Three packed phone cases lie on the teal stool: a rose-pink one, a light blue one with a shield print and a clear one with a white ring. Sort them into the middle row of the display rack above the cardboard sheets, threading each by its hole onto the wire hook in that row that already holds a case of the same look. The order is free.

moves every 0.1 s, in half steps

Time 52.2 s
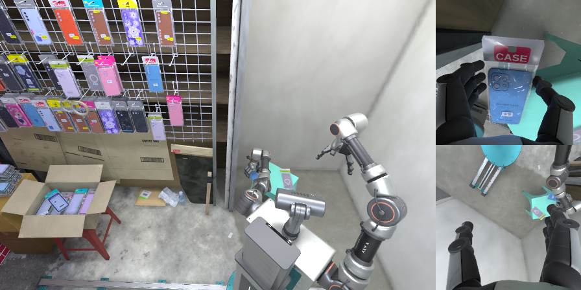C543 R638706445500600500433500574126t500425645i523574647m500574647r477574647e648684368 L572885580496600498589505546084t500552645i523451647m500451646r477451646e574818498

Li500507500m500506500r500507500
Lt500485500i500510500m500509500r500510500
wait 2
L502478498m500508500
L505452495502500500500
L514428485506502499500
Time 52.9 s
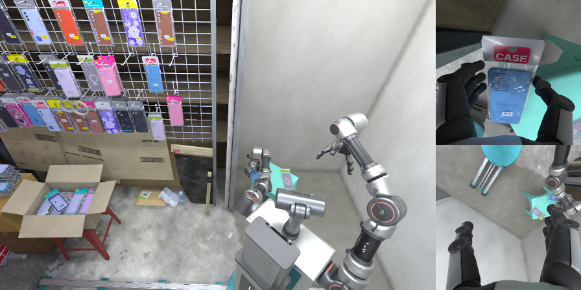C543 R637706445500600500433500574126t500425645i523574647m500574647r477574647e648684368 L572880579496600499589504546083t500552645i523452647m500452646r477452647e576819496

L520412476510506498500
L527402473516510499500
L528398474522514500500
L528398476525516502500
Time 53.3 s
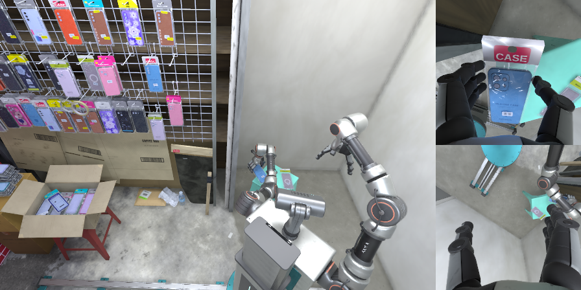C543 R638706445500600500433500574126t500425645i523574647m500574647r477574647e648684368 L578859574498599512592498539083t500552645i523452647m500452646r477452647e586822487

L529398480527518503500e530510464
L529396482529520505500
L529396480529520505500
L527398481529520503500
